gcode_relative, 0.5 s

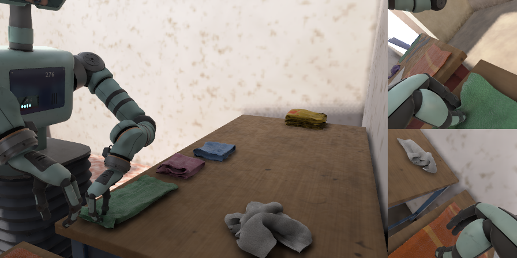R 517 -320 946, 0 0 -100, 99 17 0, 32, tips 13 17 105, 18 62 106, 3 61 105. L 420 -121 818, 0 -1 -100, 7 100 -1, 5, tips 13 -27 105, 18 -44 106, 4 -45 105. Base. Camera 912 -646 1214, -41 88 -25, 91 42 1

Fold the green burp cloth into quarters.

T1 G91 G1 X0.0 Y0.0 Z0.0 A0.0 B0.0 C0.0 S32.3
T2 G91 G1 X0.1 Y5.5 Z22.6 A-0.4 B-0.1 C-0.1 S0.0
